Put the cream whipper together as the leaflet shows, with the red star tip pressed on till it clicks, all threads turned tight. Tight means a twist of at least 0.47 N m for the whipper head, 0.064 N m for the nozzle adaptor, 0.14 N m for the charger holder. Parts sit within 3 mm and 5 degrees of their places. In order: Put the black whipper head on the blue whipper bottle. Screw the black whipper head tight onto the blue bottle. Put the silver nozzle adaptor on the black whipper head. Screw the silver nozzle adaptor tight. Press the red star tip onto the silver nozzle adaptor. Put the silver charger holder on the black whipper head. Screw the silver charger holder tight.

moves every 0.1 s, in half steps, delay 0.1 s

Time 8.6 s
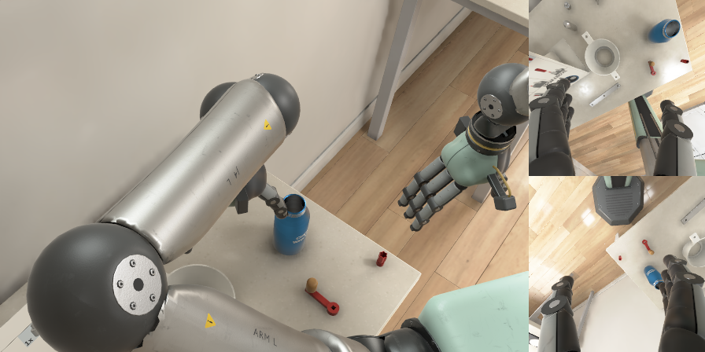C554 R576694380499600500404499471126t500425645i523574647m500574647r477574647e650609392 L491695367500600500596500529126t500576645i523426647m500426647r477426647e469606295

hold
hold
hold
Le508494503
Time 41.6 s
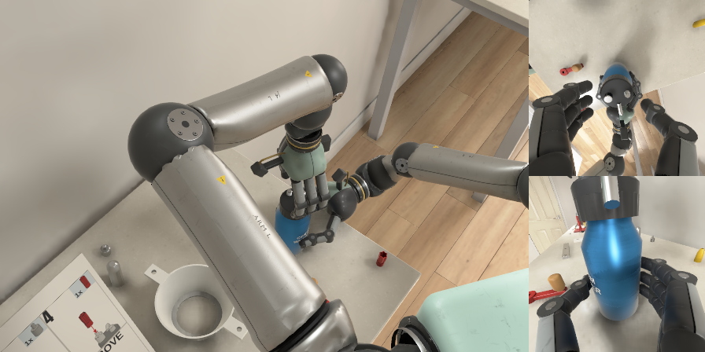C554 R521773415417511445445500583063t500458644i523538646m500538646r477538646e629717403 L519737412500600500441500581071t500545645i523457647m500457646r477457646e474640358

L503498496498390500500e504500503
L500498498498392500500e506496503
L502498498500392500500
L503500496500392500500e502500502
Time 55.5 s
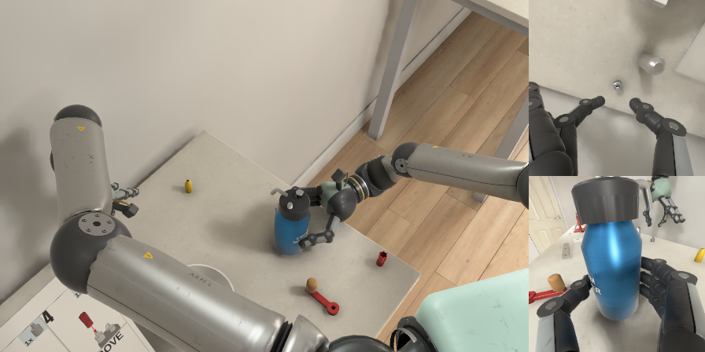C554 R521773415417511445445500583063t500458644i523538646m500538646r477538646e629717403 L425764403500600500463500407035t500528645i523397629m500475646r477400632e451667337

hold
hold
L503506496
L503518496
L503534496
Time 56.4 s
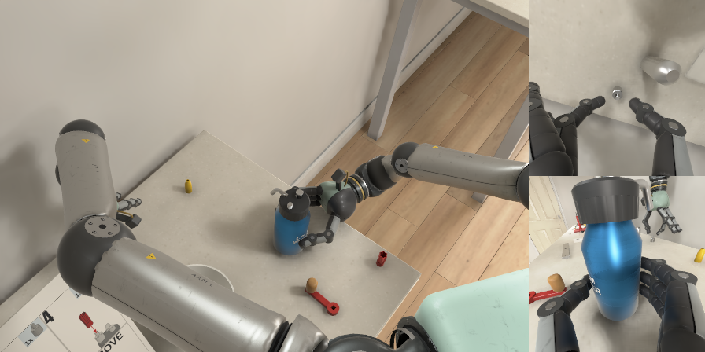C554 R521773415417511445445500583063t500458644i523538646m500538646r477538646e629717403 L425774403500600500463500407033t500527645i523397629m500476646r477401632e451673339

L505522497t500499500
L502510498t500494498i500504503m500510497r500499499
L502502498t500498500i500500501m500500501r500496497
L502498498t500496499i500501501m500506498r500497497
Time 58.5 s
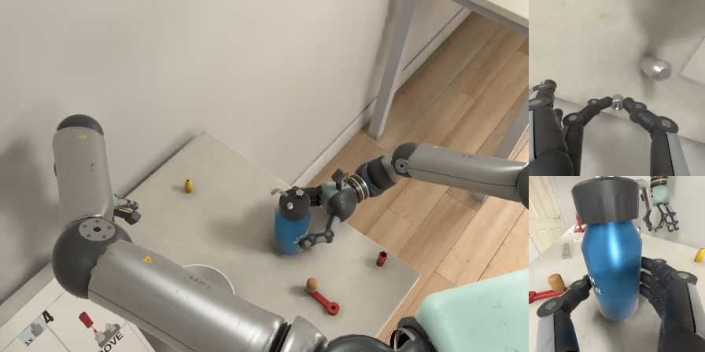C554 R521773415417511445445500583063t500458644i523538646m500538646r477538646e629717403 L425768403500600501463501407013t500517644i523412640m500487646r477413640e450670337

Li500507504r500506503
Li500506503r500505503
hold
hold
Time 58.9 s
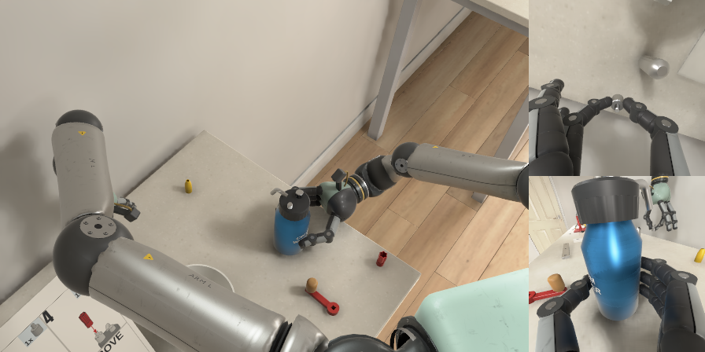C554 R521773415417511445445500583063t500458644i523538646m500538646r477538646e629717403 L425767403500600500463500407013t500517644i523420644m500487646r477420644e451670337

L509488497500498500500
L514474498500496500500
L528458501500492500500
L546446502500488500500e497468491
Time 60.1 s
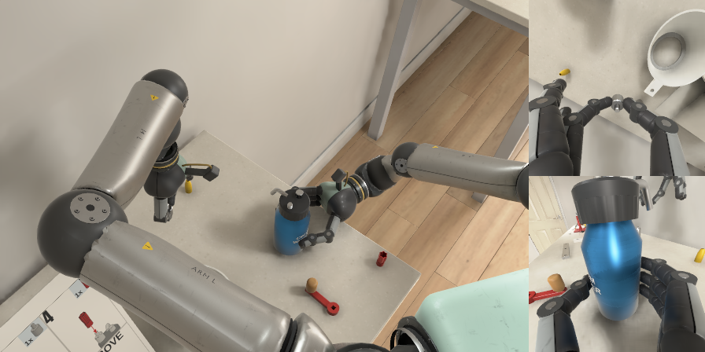C554 R521773415417511445445500583063t500458644i523538646m500538646r477538646e629717403 L463743405500600500489500401013t500517644i523422645m500487646r477422645e452650335

L618472507498480498500e536466542
L616474507500480500500e537474545
L612478506500482500500e541468543
L609478506500482498500e545472546
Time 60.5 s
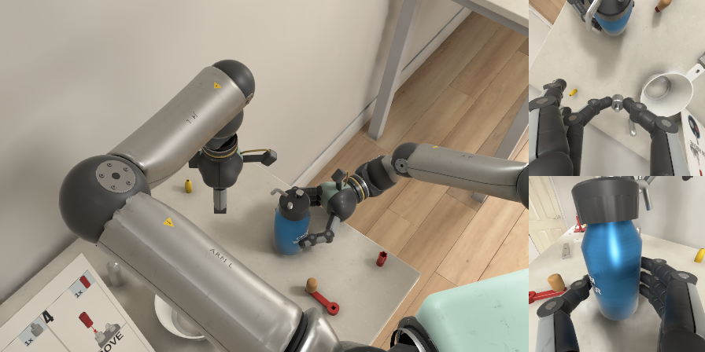C554 R521773415417511445445500583063t500458644i523538646m500538646r477538646e629717403 L488737407500600500503500400013t500517644i523422645m500487646r477422645e459643342

L599482504500484498500e541486543
L587488502498486500500e538494541
L569492501498488500500e533498536
L552494503500492498500e524500526
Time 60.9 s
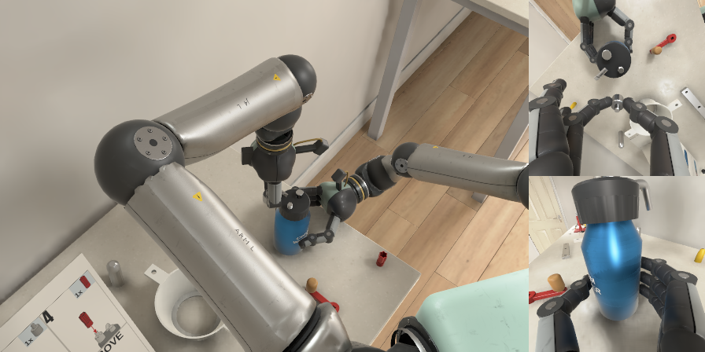C554 R521773415417511445445500583063t500458644i523538646m500538646r477538646e629717403 L509734408500600500515500401013t500517644i523422645m500487646r477422645e468639351

L536494500500494498500
L520496499
L511498498
L504498499
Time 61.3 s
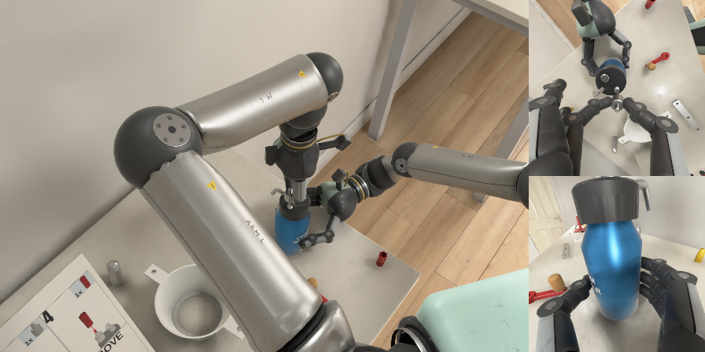C554 R521773415417511445445500583063t500458644i523538646m500538646r477538646e629717403 L517733409500600500520500402013t500517644i523422645m500487646r477422645e471638354

hold
hold
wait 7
L502502498502498502500
L502508498503498505500
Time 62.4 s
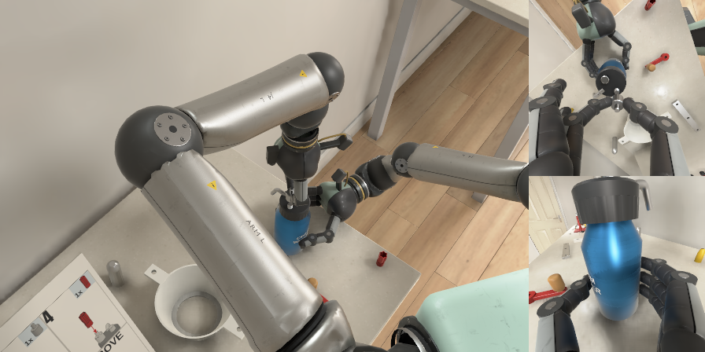C554 R521773415417511445445500583063t500458644i523538646m500538646r477538646e629717403 L517733409501600500520500402013t500517644i523422645m500487646r477422645e471638355

L502516498505500505500
L502520498505502505500
L503520496
L503518496
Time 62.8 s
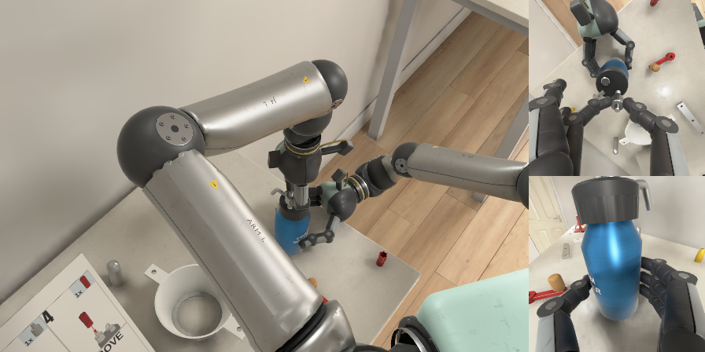C554 R521773415417511445445500583063t500458644i523538646m500538646r477538646e629717403 L517736409497600503520503402013t500517644i523422645m500487646r477422645e472640356

L502516498
L502514498
L502510498
L500504498
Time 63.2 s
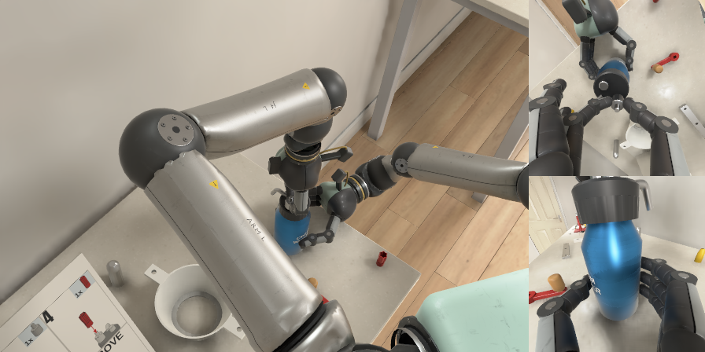C554 R521773415417511445445500583063t500458644i523538646m500538646r477538646e629717403 L518740409497600503520504402013t500517644i523422645m500487646r477422645e472642357

L500504498
hold
hold
L500504498500518500500
L500504498498540500500e508494503
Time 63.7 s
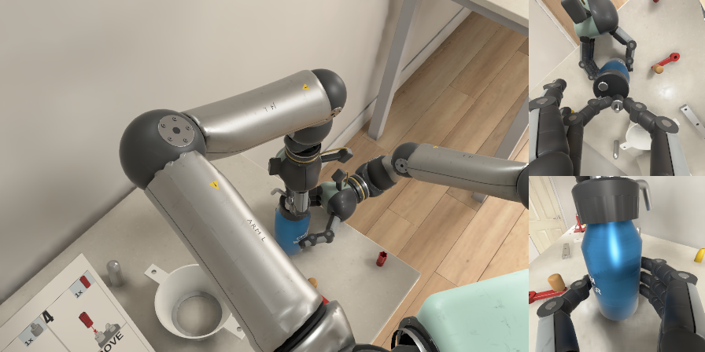C554 R521773415417511445445500583063t500458644i523538646m500538646r477538646e629717403 L518740409497600503518504402013t500517644i523422645m500487646r477422645e472642357

L500502498496570501500
L500502498496594499500
L500502498496606499500e510486502
L500504498496610497500
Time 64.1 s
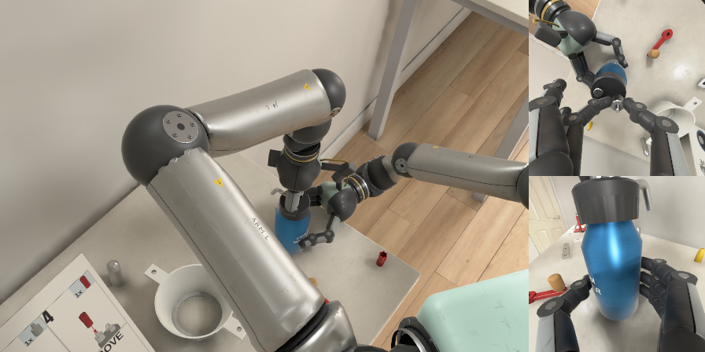C554 R521773415417511445445500584063t500458644i523538646m500538646r477538646e629717403 L518740409499600502463501407013t500517644i523422645m500487646r477422645e473639356

L501502496498610500500
L498502498500612500500e514482502
L500502498500614500500
L500502498500610500500
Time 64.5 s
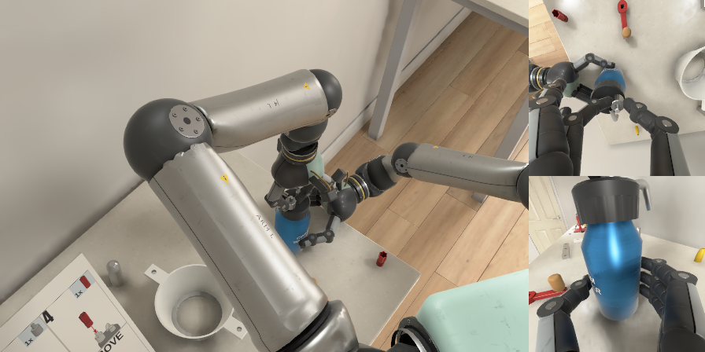C554 R521773415417511445445500584063t500458644i523538646m500538646r477538646e629717403 L517740408500600500411500455013t500518644i523422645m500487646r477422645e474635356

L500502498500610500500e505500505
L500502498502612500500
L500502498502610500500e504502503
L500502498502612502500e503504505
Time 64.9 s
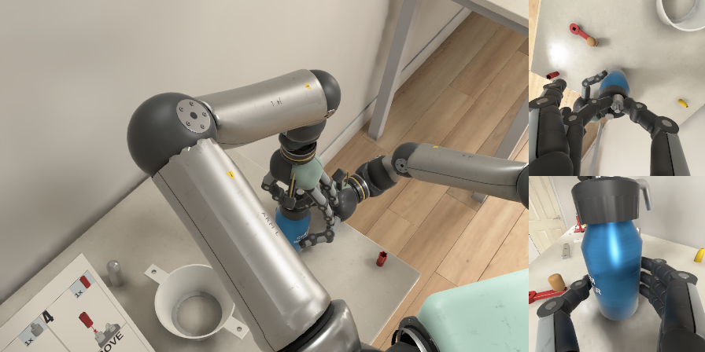C554 R521773415417511445445500583063t500458644i523538646m500538646r477538646e629717403 L517740408500600500406500534013t500518644i523422645m500487646r477422645e475633355

L500502500500612502500
L502502500500610500500e501508506
L502502500500610500500
L502502500502612500500e497510504
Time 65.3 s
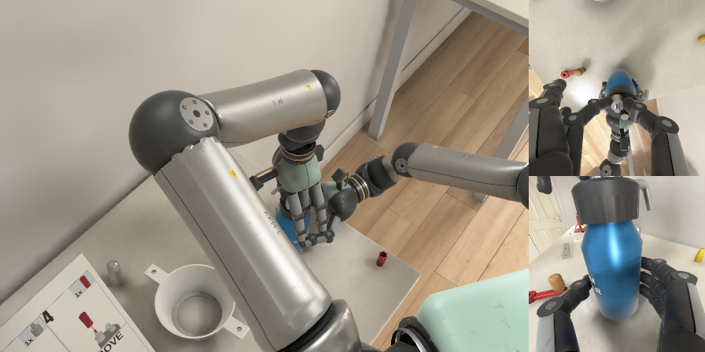C554 R522773415417510445445500583063t500458644i523538646m500538646r477538646e629717403 L517740408500600500461500592013t500518644i523422645m500487646r477422645e475633355

L502502500502612500500
L502502500500612500500e501506504
L504502501500610500500
L504502499502610500500
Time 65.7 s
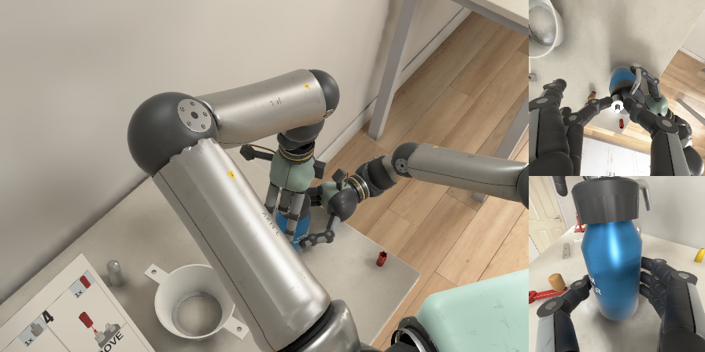C554 R522773415417511445445500583063t500458644i523538646m500538646r477538646e629717403 L516741408500600500550500586013t500517644i523422645m500487646r477422645e476633356

L504500499502612500500e499506504
L504502499500612500500
L502502498500612500500e501510506
L504500499500610500500e497508504
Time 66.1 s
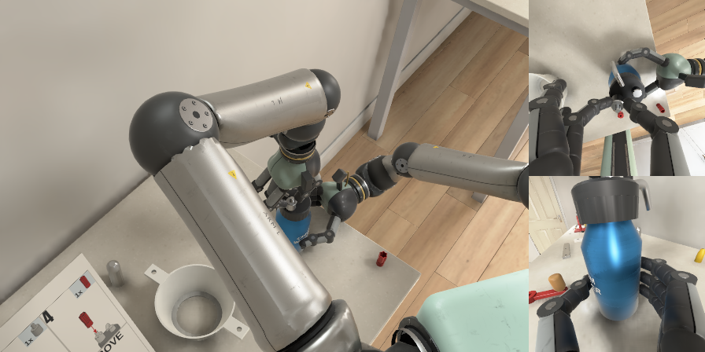C554 R522773415417511445445500583063t500458644i523538646m500538646r477538646e629717403 L517741409500600500595500531013t500517644i523422645m500487646r477422645e476633356

L505502497500608500500
L503502496500602500500t500489496m500517493
L503500496500578500500t500496499m500506498
L503500496500550500500t500501500m500499500
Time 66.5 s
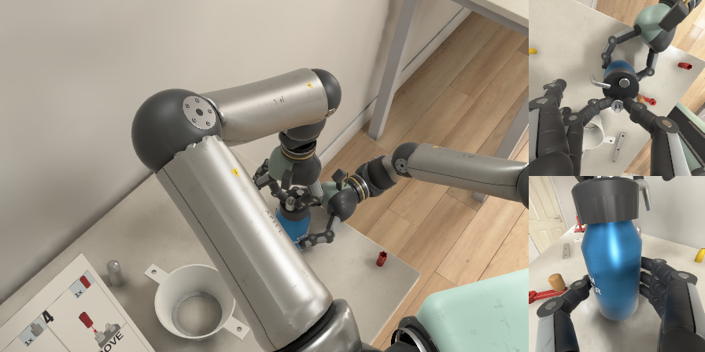C554 R521773415417511445445500583063t500458644i523538646m500538647r477538646e629717403 L517741409500600500589500454013t500518644i523422645m500487646r477422645e477632356

L501496496500518500500
L501490496500490500500t500501500
L501486496500454500500t500501500m500500499
L501484494500422500500t500503500m500498500
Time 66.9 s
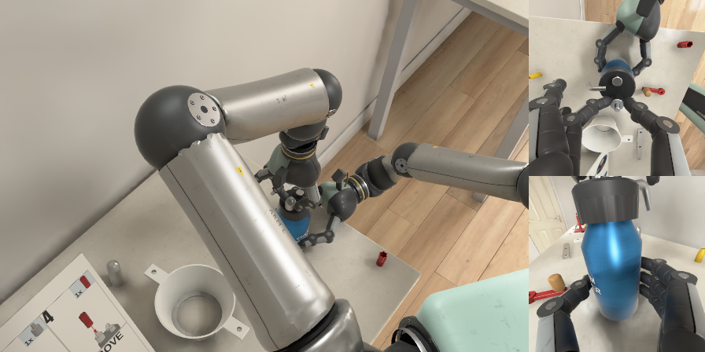C554 R521773415417511445445500583063t500458644i523538646m500538646r477538646e629717403 L517740409500600500580500440017t500519644i523422645m500484646r477422645e477631356

L501490496500402500500e490512500
L502496498500394498500i500497499m500497500r500497498e491516503
L502498498500392500500i500487493m500496500r500487493
L502500498498392500500t500501500i500486492r500481489
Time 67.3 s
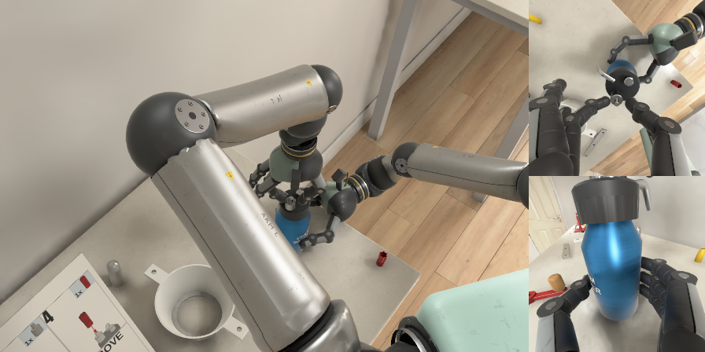C554 R521773415417511445445500583063t500458644i523538646m500538647r477538646e629717403 L517738409500600500600500504022t500522644i523421645m500482646r477422645e475633355

L502498498500392500500i500487491r500482488
L500498498500390500500i500488491
L500498498500392500500i500490492r500493494e495518505
L500500498500390500500
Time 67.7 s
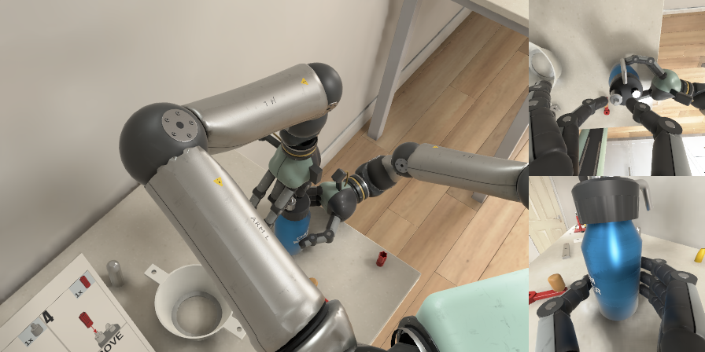C554 R521773415417511445445500583063t500458644i523538646m500538647r477538646e629717403 L517738409500600500566500575025t500522644i523405635m500479646r477402633e472639355

L502500498498390500500i500496497r500497497
L503500496498390500500e503502505
L500498498500390500500i500499499e506496503
L502496498500390500500
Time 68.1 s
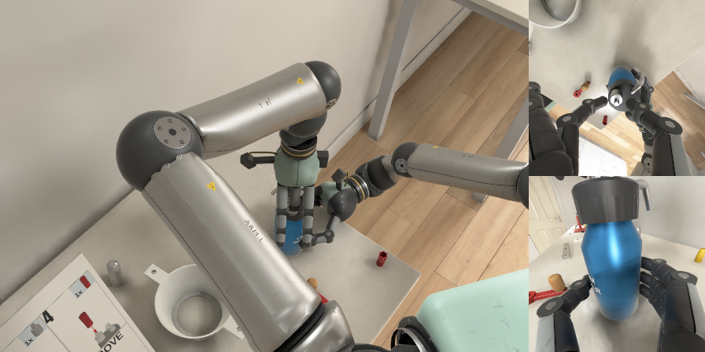C554 R521773415417511445445500583063t500458644i523538646m500538647r477538646e629717403 L517738409500600500479500598026t500522644i523398629m500479646r477398630e471641356

L502498498500392500500r500499500e504498503
L500500498500390500500e506494503
L502498498500390500500
L503498496498390498500e504500503
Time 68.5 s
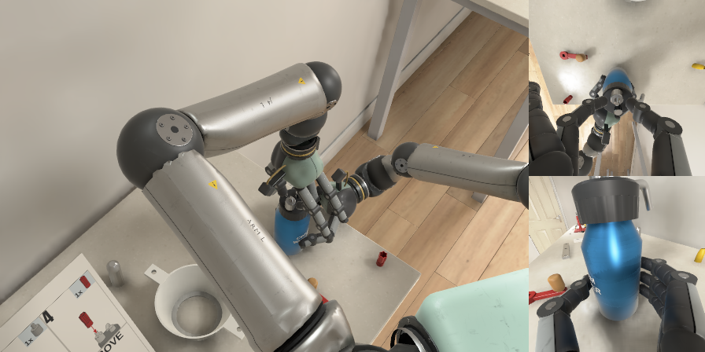C554 R521773415417511445445500583063t500458644i523538646m500538647r477538646e629717403 L517738409500600500420500560026t500522644i523398629m500479646r477397629e471640356

L501500496498390498500
L500498498500390500500e500506502
L500498498500390500500e506496503
L502498498500392500500
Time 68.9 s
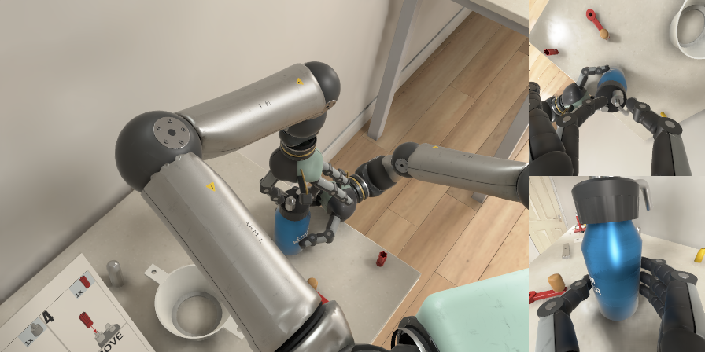C554 R521773415417511445445500583063t500458644i523538646m500538646r477538646e629717403 L517738409500600500402500481026t500522644i523398629m500479646r477397629e471642356

L503498496500392500500e499508504
L500500498498392500500e506496503
L502498498498390500500e506496503
L502498498500392500500
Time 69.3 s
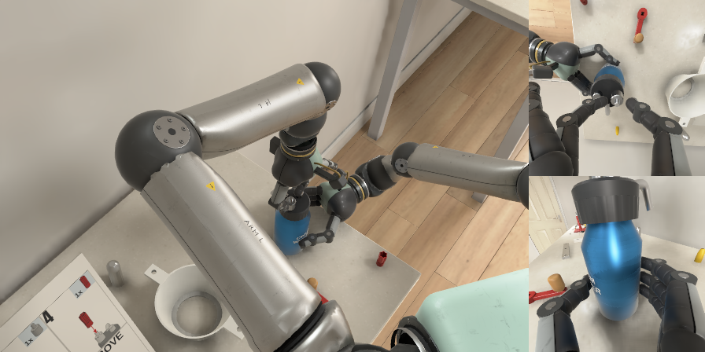C554 R521773415417511445445500583063t500458644i523538646m500538646r477538646e629717403 L517738409500600500447500415026t500522644i523398629m500479646r477397629e471641356

L500504498500402500500
L500512498500416500500t500499501m500501501e497520508
L500512498500446500500t500496501m500504501e501512506
L502508498500478500500t500496500
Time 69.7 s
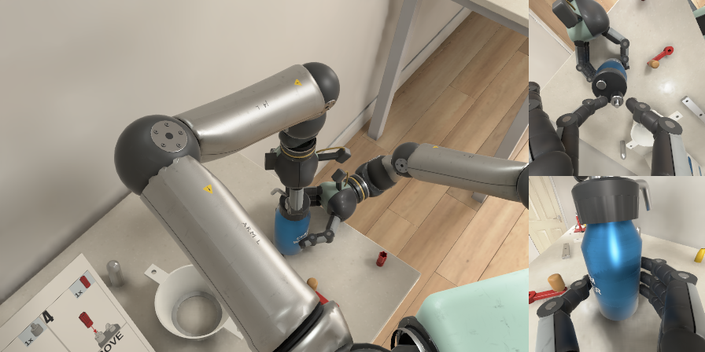C554 R521773415417511445445500583063t500458644i523538646m500538647r477538646e629717403 L517740409500600500521500402025t500522645i523398629m500479647r477397629e470644356

L502504498500494500500t500495500m500506500
Lt500494500m500506500
Lt500499500m500506500
Lt500497499m500505498
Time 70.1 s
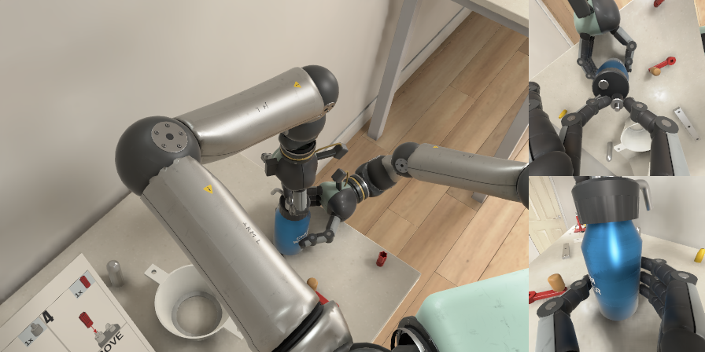C554 R521773415417511445445500583063t500458644i523538646m500538646r477538646e629717403 L517741409500600500526500404016t500519646i523398629m500485648r477397629e470645357

Lt500491496i500503503m500514493r500503502
Lt500485493i500505504m500522489r500506505
Lt500483493i500506505m500523489r500506505
Li500506505m500523489r500506505
Li500506505r500506505
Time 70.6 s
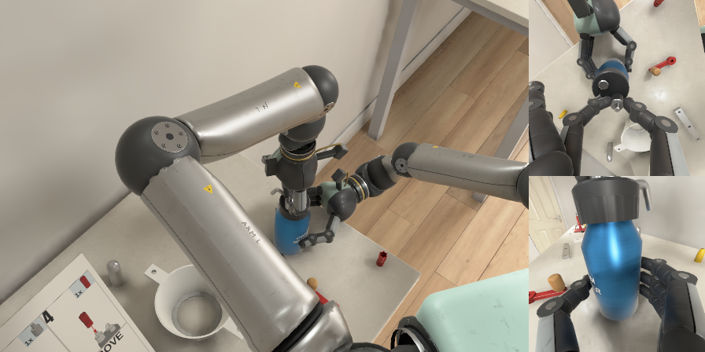C554 R521773415417511445445500583063t500458644i523538646m500538646r477538646e629717403 L517741409500600500526500403013t500517645i523403633m500486646r477403634e470645357

Li500507505m500524489r500507505
Li500507504r500507505
Li500507504
Li500507504r500505503
